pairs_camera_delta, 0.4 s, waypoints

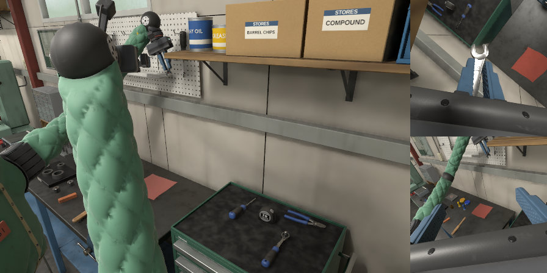R -189 -159 591, -7 -20 98, 100 -7 6, 110. L -174 -320 1232, 34 93 13, -88 26 40, 14. Camera 824, -4 -92 -39

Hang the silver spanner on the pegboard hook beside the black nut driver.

R: position x=+1 y=+0 z=+0 rotation rx=+0.1 ry=+0.0 rz=+0.0 | L: position x=+16 y=+2 z=+8 rotation rx=-0.9 ry=-0.3 rz=-1.2 grip=-14
